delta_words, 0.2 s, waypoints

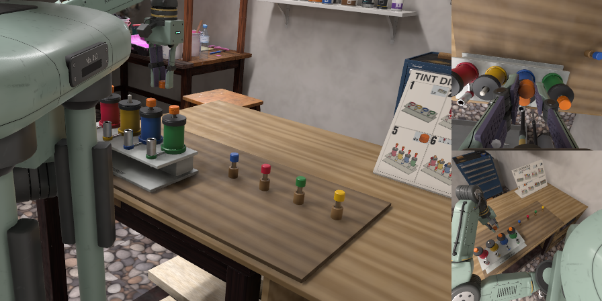R -139 273 1161, 0 100 0, 84 -1 -54, 22. Base. Camera 498, 2 36 93, 100 -6 0

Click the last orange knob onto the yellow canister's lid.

R left 48 up 10 away 11 cw 2 close 10 B500500500
